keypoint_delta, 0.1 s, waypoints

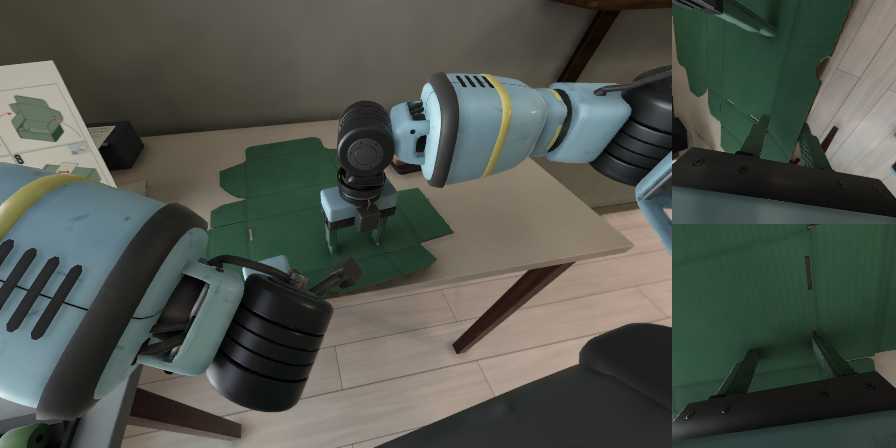R 35 378 299, -1 100 1, 95 0 32, 76. L -85 362 180, -19 82 55, 27 58 -77, 40. Base. Head -17 48. Camera 393, 0 74 67, 100 0 0

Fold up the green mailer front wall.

R501509498501500500500500503 L495482516500496500509525472 B500500500 E500499
